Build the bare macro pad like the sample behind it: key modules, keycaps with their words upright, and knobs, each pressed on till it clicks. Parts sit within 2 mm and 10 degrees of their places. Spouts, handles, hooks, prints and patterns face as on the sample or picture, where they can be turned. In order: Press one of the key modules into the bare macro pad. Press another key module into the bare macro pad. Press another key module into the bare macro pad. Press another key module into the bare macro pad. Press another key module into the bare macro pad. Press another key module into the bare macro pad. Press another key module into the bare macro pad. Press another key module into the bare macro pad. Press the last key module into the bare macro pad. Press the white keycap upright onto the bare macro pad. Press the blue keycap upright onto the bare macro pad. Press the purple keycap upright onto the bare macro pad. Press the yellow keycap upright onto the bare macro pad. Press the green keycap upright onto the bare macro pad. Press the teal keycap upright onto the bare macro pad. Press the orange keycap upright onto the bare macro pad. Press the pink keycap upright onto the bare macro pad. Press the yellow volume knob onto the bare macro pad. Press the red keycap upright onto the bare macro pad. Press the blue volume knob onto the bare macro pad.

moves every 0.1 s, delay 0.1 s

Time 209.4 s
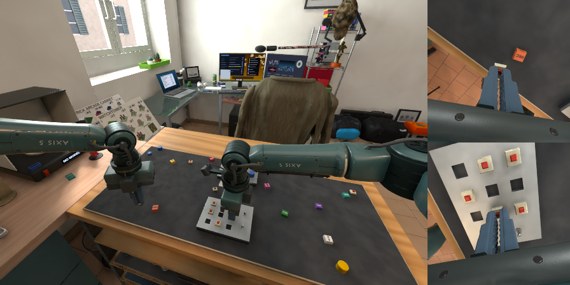C533 R518613328500600500529500596011e587545302 L450604335500600500598500518006e396524290

R501500500 L501500499
R501494500 L507500499500502500500
R503486500 L515499497500505500500
R515479503 L526498495500508500500
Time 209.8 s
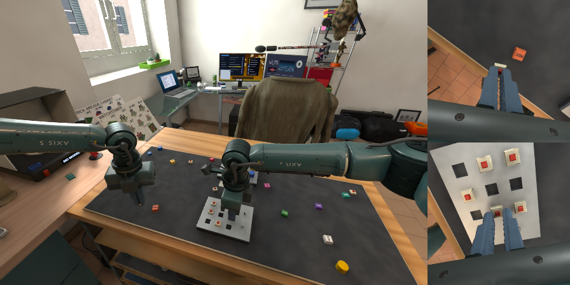C533 R518612328500600500529500596013e587544302 L451604335500600500598500517006e397524291

R529476507 L537496493500510500500e522493515
R540480510 L545494492500511500500e529491518
R544487511500499500505 L550493491500511500500
R547491512 L552493491500511499500
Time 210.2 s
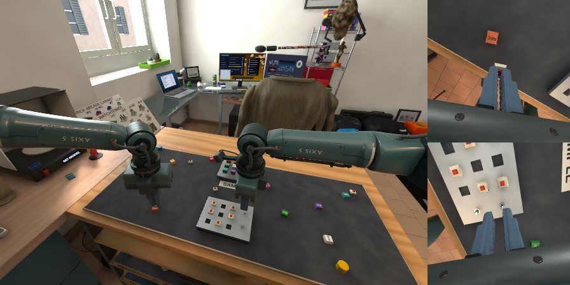C533 R528602331500600500529500596013e596539298 L466602332499600500600501504006e405521297

R550493512500500500500 L551495490500511499500
R551495513 L550499490500511499500
R551497513e524496481 L547504491500511500500
R551498513 L537511494500511500500
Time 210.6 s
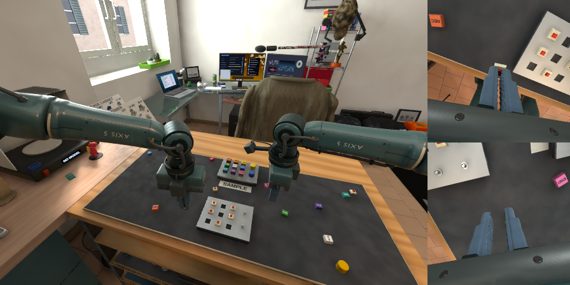C533 R549599336500600500529500596018e609538290 L487600328500600500599500487006e421520304

R551499513 L526516495500510500500e525507509
R552500513 L515516497500508499500
R551501512 L506513499500506499500
R551502512500499500500 L501508500
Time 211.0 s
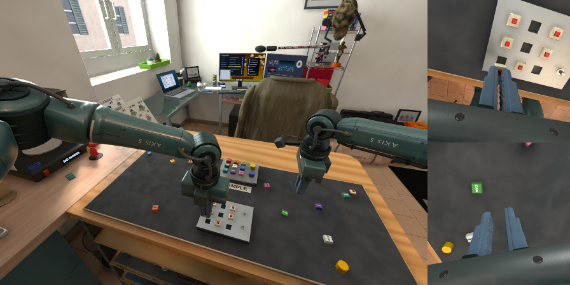C533 R571599341500600500529500596018e618538282 L500606325500600500596500473006e432523308

R551503513
R551504513
R551505512
R551507512
